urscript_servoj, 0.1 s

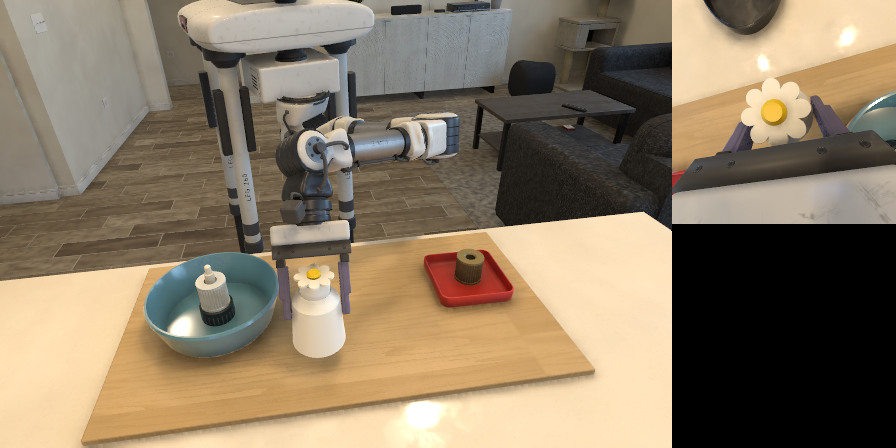R joints -35 99 76 106 107 80 -55, 808 -191 1024, 56 -18 -81, -31 -95 -1, 72. Torso joints 588. Camera 1258 -332 1450, -79 31 -52, 39 92 -4
servoj([-0.6145, 1.7308, 1.3338, 1.8519, 1.8589, 1.3890, -0.9587])
rq_move(88)
set_torso([0.588])

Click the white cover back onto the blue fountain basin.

servoj([-0.5908, 1.7884, 1.2541, 1.8030, 1.7827, 1.4489, -0.9235])
rq_move(116)
